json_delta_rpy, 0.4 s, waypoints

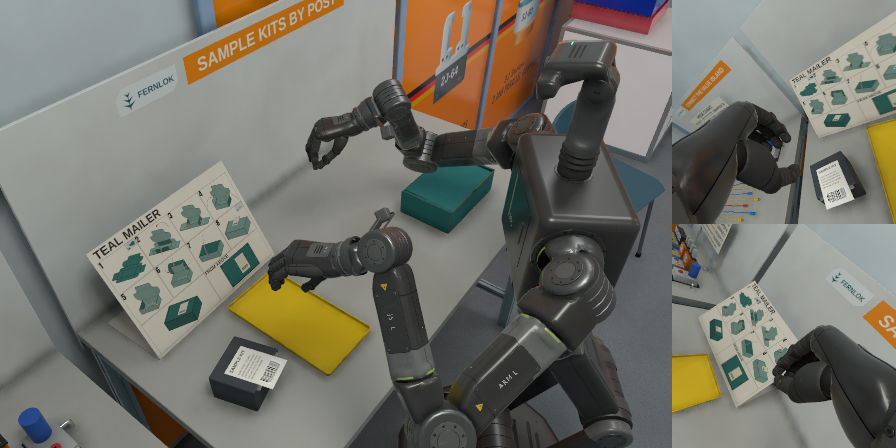R 497 -184 343, 36 7 -93, 91 20 37, 0, tips 15 44 124, 21 53 125, 4 50 125, -12 50 122, -28 53 109. L 497 187 343, 37 -8 -93, -91 20 -38, 30, tips 15 -24 124, 21 -70 125, 4 -70 126, -13 -71 122, -27 -73 109. Base. Camera 337 901 1125, 8 -74 -66, -100 -10 -2

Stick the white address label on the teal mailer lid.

{"right": {"position": {"x": -0.1, "y": 0.0, "z": 0.0}, "rotation": {"roll": 0.0, "pitch": 0.1, "yaw": 0.0}, "thumb": {"thumb_x": 0.0, "thumb_y": 3.8, "thumb_z": -1.1}, "index": {"index_x": 0.1, "index_y": -2.6, "index_z": -0.7}, "middle": {"middle_x": -0.3, "middle_y": -1.1, "middle_z": -0.3}, "ring": {"ring_x": 0.0, "ring_y": -0.1, "ring_z": 0.0}, "little": {"little_x": 0.0, "little_y": -0.1, "little_z": 0.0}}, "left": {"position": {"x": -4.9, "y": 24.3, "z": -119.4}, "rotation": {"roll": -5.6, "pitch": -23.4, "yaw": -0.1}, "thumb": {"thumb_x": 0.1, "thumb_y": 0.3, "thumb_z": 0.1}, "index": {"index_x": 0.0, "index_y": -0.2, "index_z": 0.0}, "middle": {"middle_x": 0.0, "middle_y": 0.1, "middle_z": 0.0}, "ring": {"ring_x": 0.0, "ring_y": -0.2, "ring_z": 0.0}, "little": {"little_x": 0.0, "little_y": 0.2, "little_z": 0.0}}, "base": {"forward": -0.2, "left": -0.1, "turn_left": 0.0}}
